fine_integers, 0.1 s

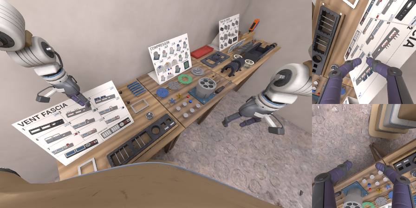R 293 -301 252, 0 0 -100, -9 100 0, 50, tips 0 -34 146, 0 33 147. L 331 346 269, 0 0 -100, 31 95 0, 9, tips 0 13 146, 0 -13 147. Base. Camera 89 6 647, 58 4 -81, 8 -100 0
29283,-30123,25217,1431,-31367,26,4990,0,-3364,14605,0,3285,14654,33136,34612,26863,-4892,-31027,68,904,0,1286,14597,0,-1278,14663,0,0,0

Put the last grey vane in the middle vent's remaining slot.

29292,-30126,25237,1432,-31376,41,4978,0,-3387,14567,0,3253,14612,34219,37946,29426,-389,-31384,-59,872,0,1215,14594,0,-1200,14622,-15,8,5
